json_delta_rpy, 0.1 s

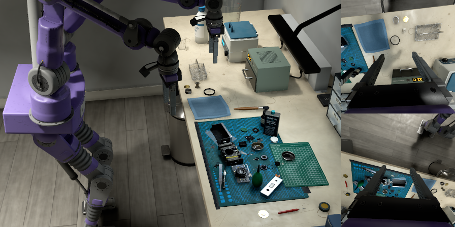R 368 -383 211, 0 0 -100, -18 98 0, 69. L 590 5 172, 0 0 -100, 0 100 0, 80. Camera 261 -1647 1104, 7 80 -59, 99 -11 -3

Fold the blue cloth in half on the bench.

{"right": {"position": {"x": 8.1, "y": 17.3, "z": -8.9}, "rotation": {"roll": 0.0, "pitch": 0.0, "yaw": 6.0}, "grip": 0.80}, "left": {"position": {"x": -2.0, "y": 8.2, "z": -0.1}}}
